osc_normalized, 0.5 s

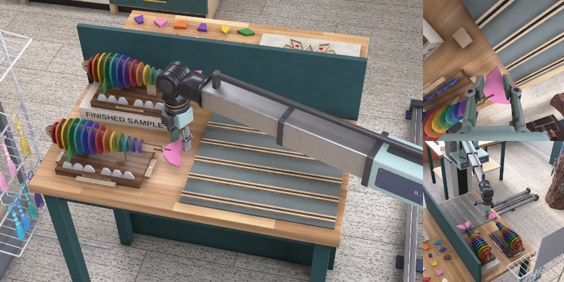R 866 -265 105, 0 -1 -100, -85 52 0, 38. Base. Camera 412 955 1384, 20 -68 -70, -97 -25 -4

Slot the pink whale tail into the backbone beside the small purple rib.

[0.074, -0.004, -0.001, 0.012, 0.006, 0.000, 0.41, 0.000, 0.000, 0.000]
